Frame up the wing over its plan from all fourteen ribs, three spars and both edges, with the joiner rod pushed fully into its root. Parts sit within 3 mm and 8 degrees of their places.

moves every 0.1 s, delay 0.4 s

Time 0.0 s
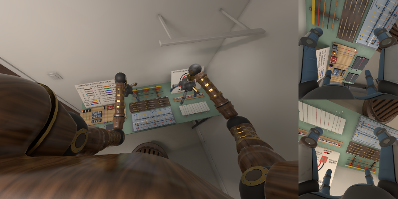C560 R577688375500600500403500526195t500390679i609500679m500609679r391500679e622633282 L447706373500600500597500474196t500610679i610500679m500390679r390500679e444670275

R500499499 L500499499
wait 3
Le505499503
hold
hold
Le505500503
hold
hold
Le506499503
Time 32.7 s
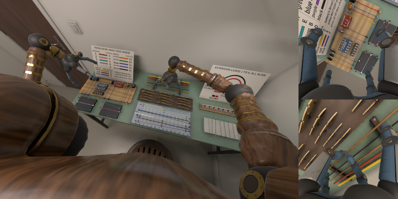C560 R544686392500600500524500597004t500485676i622500674m500509675r378500674e613603314 L378639388532594513579482441196t500610679i610500679m500390679r390500679e349613282

Rt500511493i491500504m500485489r509500504
Rt500504497i491500504m500493495r509500504
Rt500501498i494500503m500497497r506500503
Rt500497500i506500497m500503500r494500497
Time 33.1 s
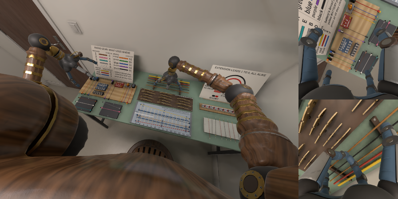C560 R544686392500600500524500597000t500490674i625500673m500504672r375500673e613603314 L378639388532594513579482441196t500610679i610500679m500390679r390500679e349613282

Rt500492503i520500489m500513505r480500489
Rt500488505i528500482m500518508r472500482
Rt500491504i520500486r480500486
Ri513500490r487500490
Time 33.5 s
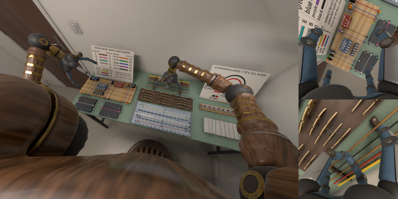C560 R544686392500600500524500597000t500489674i616500677m500504672r384500677e613603314 L378639388532594513578482441196t500610679i610500679m500390679r390500679e349613282

Rt500500501m500503501
hold
Rt500501500m500499500
Rt500503500m500497500
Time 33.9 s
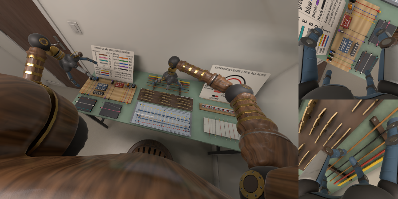C560 R544686392500600500524500597021t500478678i640500662m500519678r360500662e613603314 L378639388532594513579482441196t500610679i610500679m500390679r390500679e349613282

Rt500505500m500495500
Rm500495500
Rt500504498m500494497
Rt500513493i497500503m500481489r503500503
Rt500504498i499500500m500494497r501500500
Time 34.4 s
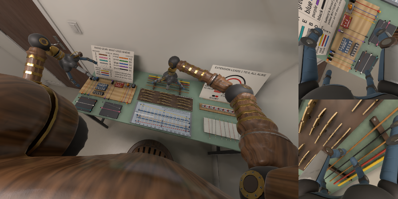C560 R544686392500600500524500597023t500479679i646500658m500521679r354500658e613603314 L378639388532594513579482441196t500610679i610500679m500390679r390500679e349613282

Rt500509496i497500503m500487493r503500503
Rt500512493i494500505m500483489r506500505
Rt500513491i492500506m500481487r508500506
Rt500495503i502500498m500507504r498500498
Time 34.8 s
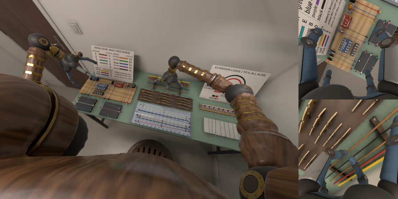C560 R544686392500600500524500597007t500486677i646500658m500513676r354500658e613603314 L378639388532594513578482441196t500610679i610500679m500390679r390500679e349613282

Rt500492504i509500492m500511506r491500492
hold
Rt500496502
Rt500497501i504500496m500504502r496500496
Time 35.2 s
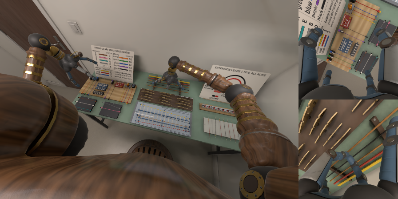C560 R544686392500600500524500597000t500491675i638500664m500505673r362500664e613603314 L378639388532594513578482441196t500610679i610500679m500390679r390500679e349613282

hold
Rt500499500m500501500
hold
Ri504500496r496500496
